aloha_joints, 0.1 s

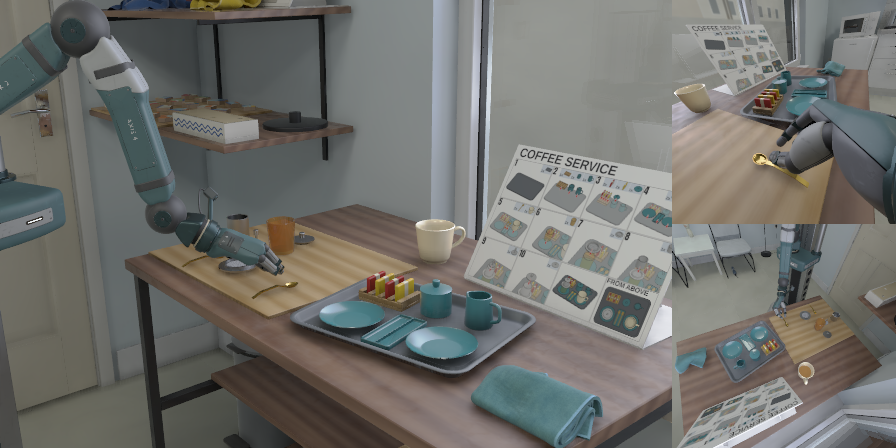R joints -35 47 120 -44 60, 515 368 62, 11 72 -69, 99 -14 1, 3, tips 15 34 124, 16 59 125, 6 43 73. Torso joints 623. Base. Camera 1396 -764 586, -52 80 -29, 84 54 -2
[-0.617, 0.820, 2.091, -0.764, 1.043, 0.03, 0.015, 0.034, 0.124, 0.016, 0.059, 0.125, 0.006, 0.043, 0.073, 0.623, 0.000, 0.000, 0.000]

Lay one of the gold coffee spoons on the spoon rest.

[-0.626, 0.825, 2.090, -0.768, 1.058, 0.05, 0.015, 0.032, 0.124, 0.016, 0.061, 0.125, 0.006, 0.043, 0.074, 0.623, 0.000, 0.000, 0.000]
